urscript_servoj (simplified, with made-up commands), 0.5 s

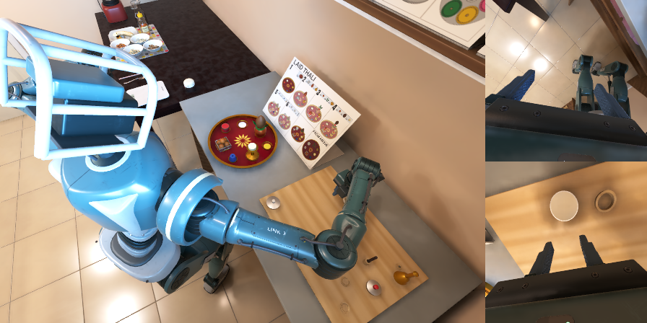R joints 80 80 -89 82 90 -82 33, 416 -544 71, 0 0 -100, -53 -85 0, 49. L joints 109 91 -79 140 -67 109 -128, 246 330 238, 0 0 -100, 0 -100 0, 110. Torso joints 337. Base. Camera -76 -433 848, 48 31 -82, 52 -85 -1
right: servoj([1.4041, 1.4049, -1.5486, 1.4226, 1.5701, -1.4257, 0.5760])
right: rq_move(142)
left: servoj([1.9045, 1.5949, -1.3828, 2.4365, -1.1636, 1.9048, -2.2292])
left: rq_move(0)
set_torso([0.337])
set_base([0.000, 0.000, 0.0000])

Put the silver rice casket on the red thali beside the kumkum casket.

right: servoj([1.4065, 1.4094, -1.5473, 1.4317, 1.5684, -1.4282, 0.5808])
left: servoj([1.9058, 1.6027, -1.3817, 2.4390, -1.1630, 1.9057, -2.2344])
set_base([0.044, -0.042, -0.0001])
